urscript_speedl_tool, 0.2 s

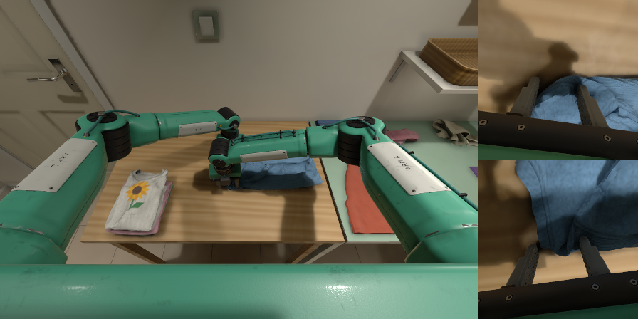R -43 676 384, 6 100 3, 100 -6 4, 56. L -27 678 526, 7 100 -3, 99 -7 -7, 51. Base. Head 0 53. Camera 693, 0 80 60, 100 0 0

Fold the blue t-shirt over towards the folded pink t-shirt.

speedl(in_tool([0.004, 0.002, 0.004, 0.00, 0.00, 0.00]), a=5) # right
rq_move(126) # right
speedl(in_tool([0.000, 0.000, 0.000, 0.00, 0.00, 0.00]), a=5) # left
rq_move(136) # left
set_base([0.000, 0.000, 0.00])
set_head([0.00, 0.00])
